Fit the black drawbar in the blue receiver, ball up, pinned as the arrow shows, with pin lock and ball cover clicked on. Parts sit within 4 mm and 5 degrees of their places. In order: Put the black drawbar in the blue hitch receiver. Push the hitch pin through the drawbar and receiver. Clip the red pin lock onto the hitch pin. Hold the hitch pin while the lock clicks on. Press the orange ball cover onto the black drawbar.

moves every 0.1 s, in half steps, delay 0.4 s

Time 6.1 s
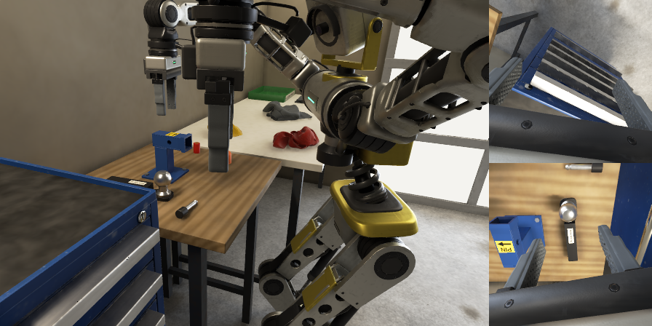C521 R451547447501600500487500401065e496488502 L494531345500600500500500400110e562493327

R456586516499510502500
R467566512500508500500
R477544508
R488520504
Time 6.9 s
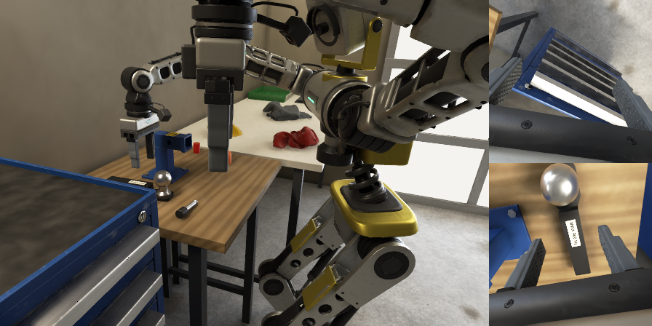C521 R433581453501600500475500403065e486510500 L494531345500600500500500400110e562493327

R502522501
R502544501499502502500
R500562500e490538504
R500568500e490546504
R501568498
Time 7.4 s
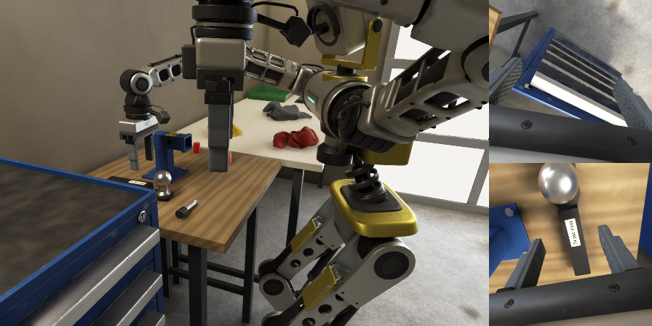C521 R433581453500600500475500403065e486510500 L494531345500600500500500400110e562493327

R501558498502500501500
R500538500
R500522500
hold
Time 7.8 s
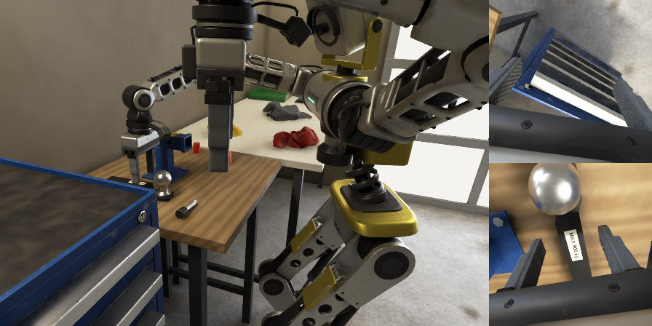C521 R434595454500600500474500403065e484519500 L494531345500600500500500400110e562493327

hold
R500500500
R500500500500500500460
R499500502500500500460
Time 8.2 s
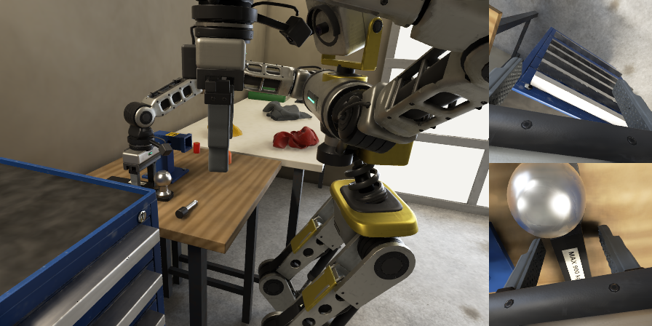C521 R434602453500600500474500403065e483522499 L494531345500600500500500400110e562493327

R500500500500500500460
R500500500500500500490
R500490500500500500490
R500474500500500500490
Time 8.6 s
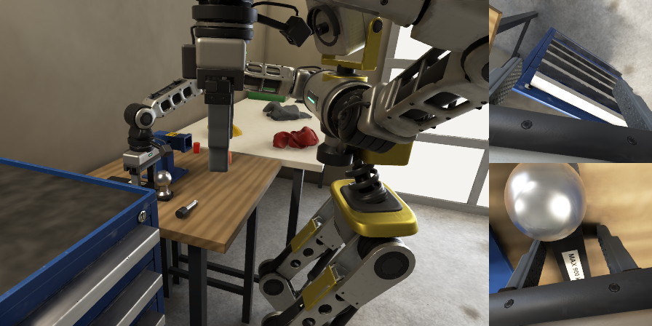C521 R434602453500600501474500403033e483522499 L494531345500600500500500400110e562493327

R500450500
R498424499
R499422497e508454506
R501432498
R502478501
